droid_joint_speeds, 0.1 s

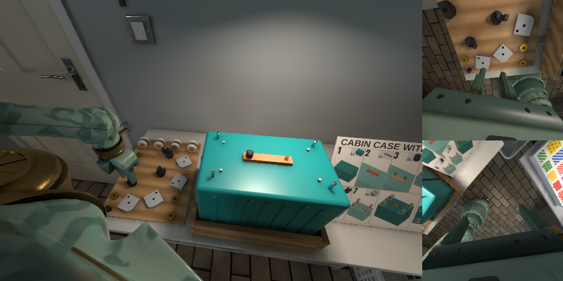R joints 117 -23 67 96 -2 159 28, 415 -391 500, 0 0 -100, 0 -100 0, 110. L joints 77 115 -97 141 97 -78 -119, 217 435 170, 0 -1 -100, 18 -98 1, 31. Torso joints 306. Base. Head 38 45. Camera 143 50 624, 56 43 -71, 61 -79 0

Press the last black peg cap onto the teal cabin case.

[0.02, 0.00, 0.01, -0.02, -0.01, 0.01, 0.01, 0.00, -0.01, 0.40, -0.67, -0.27, -0.52, 0.69, -0.76, 0.72, -0.005, 0.000, 0.000, 0.00, 0.00, 0.00]
